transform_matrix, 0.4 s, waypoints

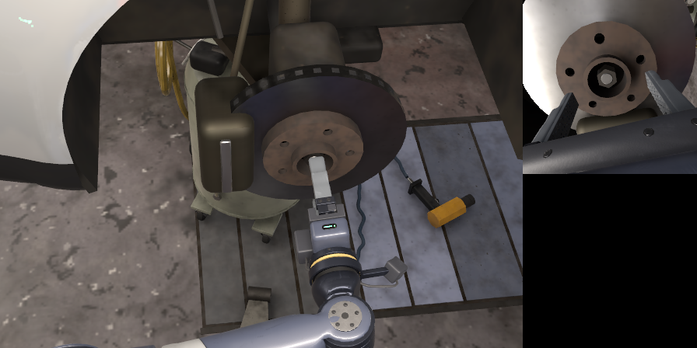R 520 282 1497, 1 100 -3, 12 -3 -99, 86. Camera 358 -325 2355, 8 59 -80, 99 -11 2
matrix: 0.992 0.122 0.007 0.520 -0.003 -0.033 0.999 0.282 0.122 -0.992 -0.032 1.497; gripper: 0.086

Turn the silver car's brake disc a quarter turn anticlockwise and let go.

matrix: 0.992 0.125 0.007 0.520 -0.007 -0.002 1.000 0.315 0.125 -0.992 -0.001 1.500
